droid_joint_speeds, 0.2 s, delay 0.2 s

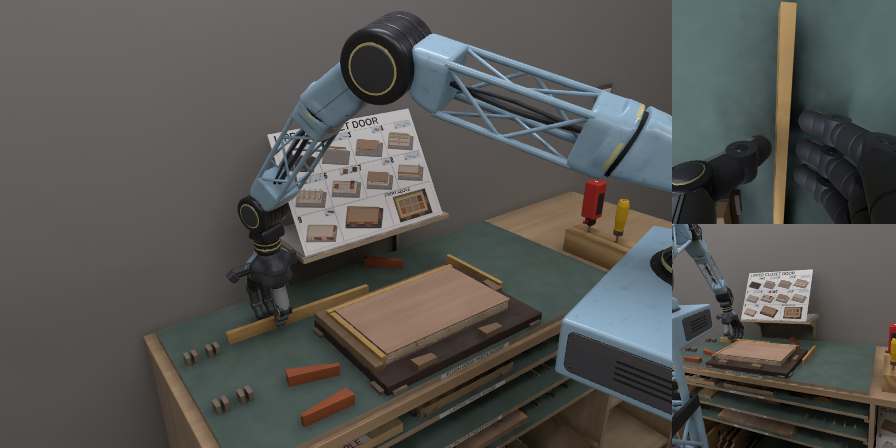R joints -17 66 -11 75 9 36 22, 868 125 907, 8 -7 -99, 95 -29 9, 23, tips 0 -24 176, 30 22 178, 0 22 178, -30 22 178. Torso joints 700. Base. Camera -25 807 1610, 64 -65 -40, -72 -69 -5

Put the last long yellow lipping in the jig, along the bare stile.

[0.00, 0.00, 0.00, 0.00, 0.00, 0.00, 0.00, 0.85, 0.000, 0.000, 0.000, 0.000, 0.000, 0.000, 0.000, 0.000, 0.000, 0.000, -0.005, 0.000, 0.000, 0.000, 0.000, 0.00]
